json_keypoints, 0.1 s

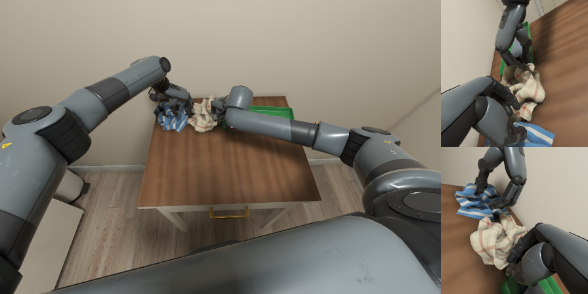R 632 -124 865, 4 1 -100, 96 28 4, 0, tips 17 41 122, 24 56 124, 6 56 124, -13 52 121. L 687 24 886, -3 10 -99, -19 98 10, 30, tips 17 -23 124, 26 -70 125, 6 -70 125, -15 -70 121. Base. Head -13 56. Camera 119 -16 1438, 54 -12 -83, -22 -98 0
{"right": {"points": [627.0, -125.1, 984.6, 622.5, -126.5, 864.3, 641.7, -120.9, 865.1], "thumb": [17.3, 41.5, 122.1], "index": [24.3, 56.5, 124.4], "middle": [5.6, 55.8, 124.0], "ring": [-13.0, 51.8, 121.3]}, "left": {"points": [689.9, 11.9, 1005.7, 681.9, 48.3, 889.0, 691.5, -0.3, 883.8], "thumb": [17.0, -23.5, 123.6], "index": [25.6, -69.6, 125.0], "middle": [5.6, -70.0, 124.6], "ring": [-14.6, -70.0, 121.2]}, "base": [0.0, 0.0, 0.000], "head": [-0.223, 0.985]}

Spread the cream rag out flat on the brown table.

{"right": {"points": [625.7, -125.3, 985.0, 621.0, -126.7, 864.6, 640.2, -121.0, 865.5], "thumb": [18.5, 52.0, 117.9], "index": [23.4, 49.0, 121.6], "middle": [5.6, 52.9, 123.0], "ring": [-13.1, 52.4, 121.3]}, "left": {"thumb": [17.1, -23.2, 123.7], "index": [25.5, -69.8, 125.0], "middle": [5.6, -69.9, 124.9], "ring": [-14.9, -69.9, 121.2]}, "base": [0.1, 0.0, 0.000]}
